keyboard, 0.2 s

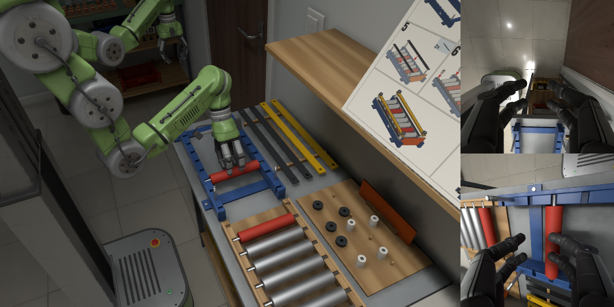R -27 708 707, 15 92 -36, -35 39 85, 36, tips 18 -26 147, 18 26 147, -18 26 147, -18 -26 146. L -254 629 1256, 0 100 0, 92 0 39, 33, tips 18 25 147, 18 -25 147, -18 -25 147, -18 25 147. Base. Camera 799, -3 68 73, 100 5 0

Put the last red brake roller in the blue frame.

R> d16 r1 s38 x1
